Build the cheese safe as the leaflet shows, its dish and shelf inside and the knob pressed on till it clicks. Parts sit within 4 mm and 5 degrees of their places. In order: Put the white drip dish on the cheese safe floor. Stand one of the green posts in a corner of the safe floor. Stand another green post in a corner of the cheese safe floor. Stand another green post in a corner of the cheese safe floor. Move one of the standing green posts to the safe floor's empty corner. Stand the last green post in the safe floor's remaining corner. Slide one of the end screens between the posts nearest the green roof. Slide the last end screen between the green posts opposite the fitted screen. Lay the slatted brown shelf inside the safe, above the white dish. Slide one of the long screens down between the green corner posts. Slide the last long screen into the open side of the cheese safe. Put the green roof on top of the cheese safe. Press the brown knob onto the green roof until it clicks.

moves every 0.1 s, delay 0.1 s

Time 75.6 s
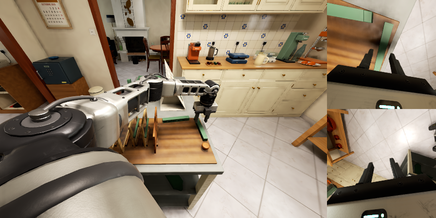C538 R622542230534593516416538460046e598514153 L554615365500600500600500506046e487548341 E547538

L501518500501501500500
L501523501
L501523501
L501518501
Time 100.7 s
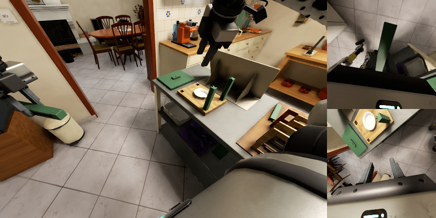C545 R533539350494593537514538408046e600512305 L401562310499600500524500597023e381525243 E474545

B566495423
B563495426
B560496428
B558497431
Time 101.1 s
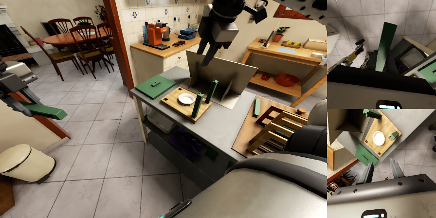C545 R533539350494593537514538408046e600512305 L401562310499600500524500597023e381525243 E474545

B555497435
B552497439
B548497443
B545498447
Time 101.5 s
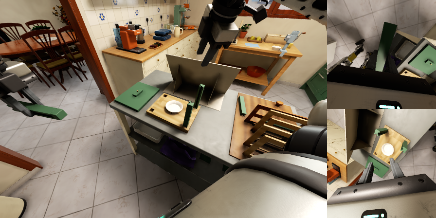C545 R533539350494593537514538408046e600512305 L401562310499600500524500597023e381525243 E474545

B541498452
R499500500 B537499456
L500499499 B533499461
B529499466
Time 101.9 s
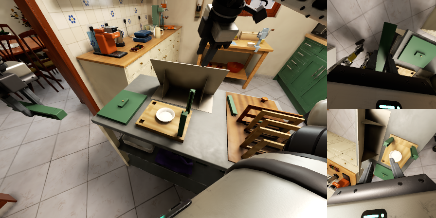C545 R533539350494593537514538408046e600511305 L401562310499600500524500597023e380525243 E474545

B525499471
B520500476
L500500499 B516500482
R499499499 L499500498 B511500487
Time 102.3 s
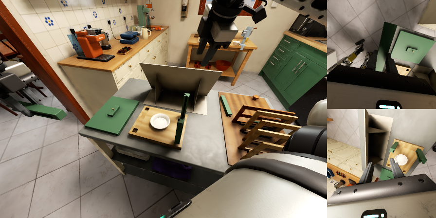C545 R533539350494593537514538408046e600511305 L401562310499600500524500597023e380525243 E474545

B506500492
B502500495
B500500489
B500500475
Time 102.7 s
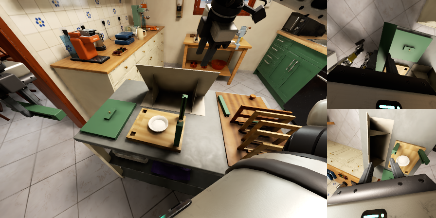C545 R533539350494593537514538408046e600511305 L400562310499600500524500597023e380525243 E474545

L501500501 B500500459
R502501500 L502500502 B500500446
B500500437
L501499500 B501500431
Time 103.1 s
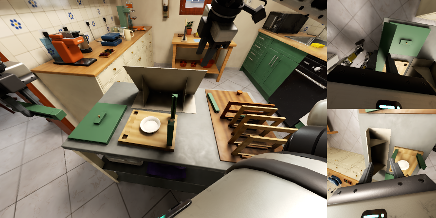C545 R533539350494593537514538408046e600511305 L401562310499600500524500597023e380525243 E474545

R501500500 B501500430
B500500432
B500500439
B500500449
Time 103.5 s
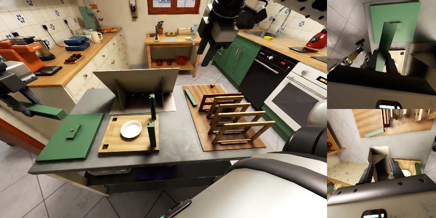C545 R533539350494593537514538408046e600512305 L401562310499600500524500597023e380525243 E474545

B500500462
R498500500 B500500476
L499500499
R498500500
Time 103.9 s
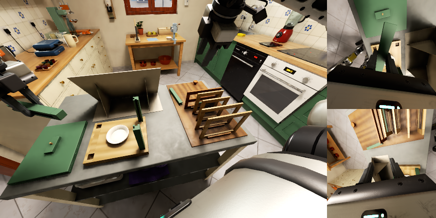C545 R533539350494593537514538408046e600512305 L401562310499600500524500597023e380525243 E474545

L499500499
hold
hold
L500500500
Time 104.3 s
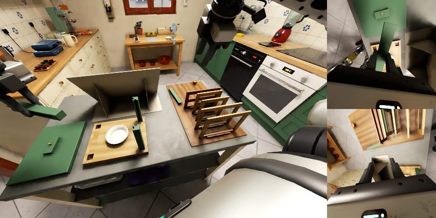C545 R533539350494593537514538408046e600511305 L401562310499600500524500597023e380525243 E474545

hold
hold
L500500500503503500500
L500500501506507499500
L500501502511513498500
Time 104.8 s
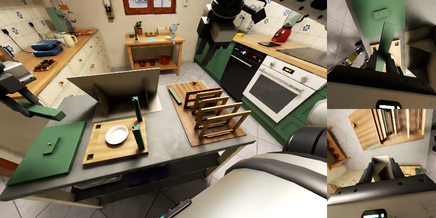C545 R533539350494593537514538408046e600511305 L400562310499600503527497596023e380525242 E474545

L501502503515519498500
L502502503518522497500
L502502503519523496500
L502501503519523496500
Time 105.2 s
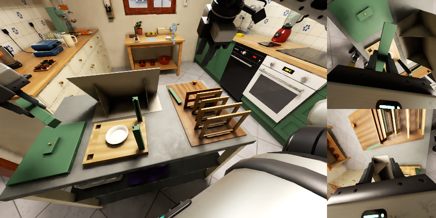C545 R533539350494593537514538408046e600511305 L401563311508597525552475582023e376528233 E474545

L503500503518523496500
L504500503518524496500
L505500503519524495500
L505499503519523495500
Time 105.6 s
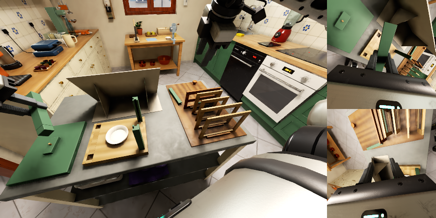C545 R533539350494593537514538408046e600511305 L403563313526586544573452549023e373534221 E474545

L505499502519523495500
L506499501520523496500
L506500501520522496500
L507501500521521496500
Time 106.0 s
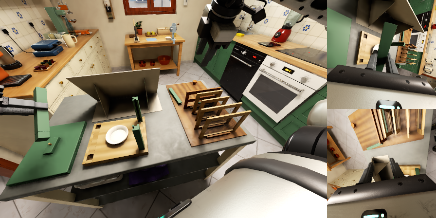C545 R533539350494593537514538408046e600511305 L405563313549568554579438506023e372540214 E474545

L507502500521521496500
L509503499522521497500
L511506497523521497500
L515513495523521498500
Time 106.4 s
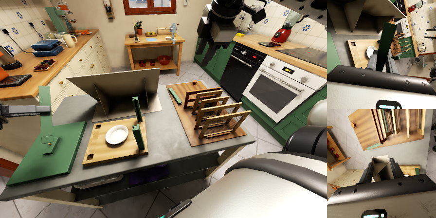C545 R533539350494593537514538408046e600511305 L408564313570547554570439463023e373546212 E474545

L518521492523521498500
L521528489522520498500
L522533487522520499500
L522534486522521499500
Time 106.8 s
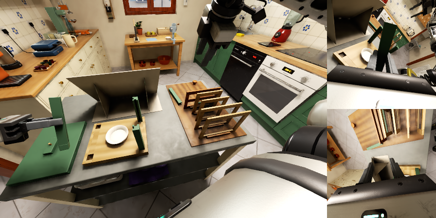C545 R533539350494593537514538408046e600511305 L416574309586527542551455426023e377557213 E474545

L519532486521521499500e513523517
L516529487519519499500e512518518
L512525489516516499500
L507520494509510500500
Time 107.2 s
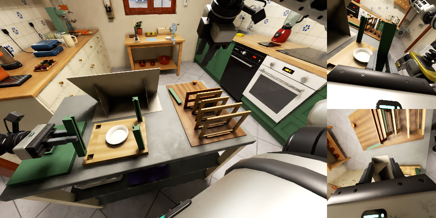C545 R533539350494593537514538408046e600511305 L424588303596515522525480405023e382568220 E474545

L503515498
L501508499
L500502499500500500500
hold
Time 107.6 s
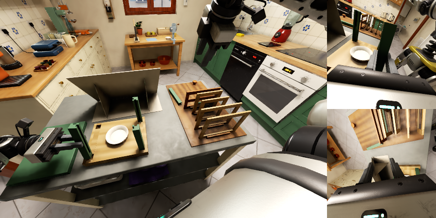C545 R533539350494593537514538408046e600511305 L425593302598514517519485403023e385571223 E474545

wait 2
L500500500
L500501500
L500503500
L500504500
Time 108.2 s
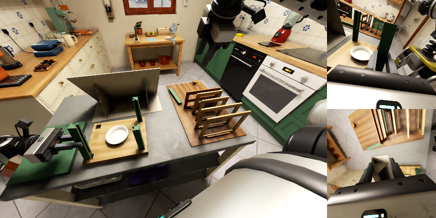C545 R533539350494593537514538408046e600511305 L425593302598514517519485403023e385571223 E474545

L500505500501501500500
L500504500
L500503500
L500502501
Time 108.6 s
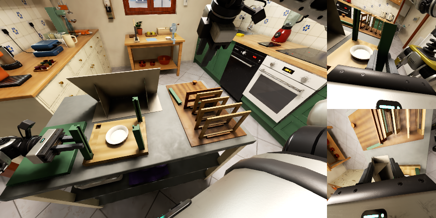C545 R533539350494593537514538408046e600511305 L425595302598514516518486403023e385572224 E474545

L501501502501500499500
L500500501502500498500
L499500498504499497500
L497500495507499496500
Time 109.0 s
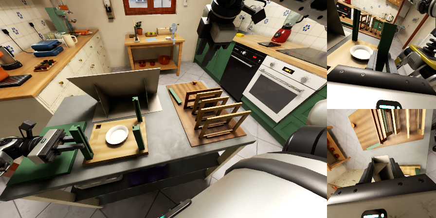C545 R533539350494593537514538408046e600511306 L425595302598512516518487403023e386572224 E474545

L495501493510500494500
L495503493509500494500
L496504494508500495500
L497504496506500497500
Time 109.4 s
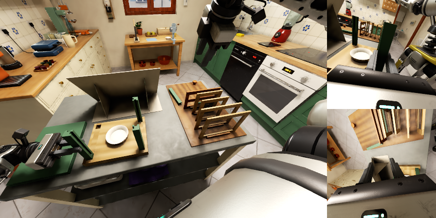C545 R533539350494593537514538408046e600511305 L423596299598502518518497402023e387575222 E474545

L498505498
L499506499
L500508500
L500507500500500500500
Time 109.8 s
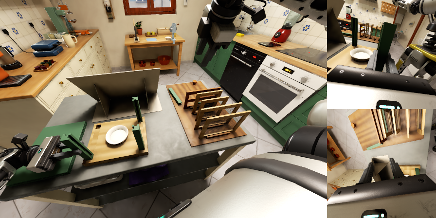C545 R533539350494593537514538408046e600511305 L422598298598499518518500402023e388577222 E474545

hold
L500501500
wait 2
L500501500500500500523
hold
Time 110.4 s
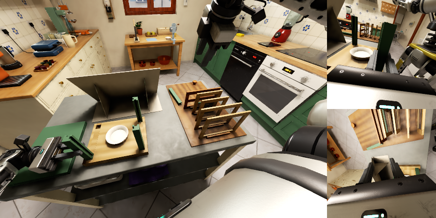C545 R533539350494593537514538408046e600511305 L422600298598499518518500402023e389577223 E474545

hold
hold
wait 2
L493497499
L485493498
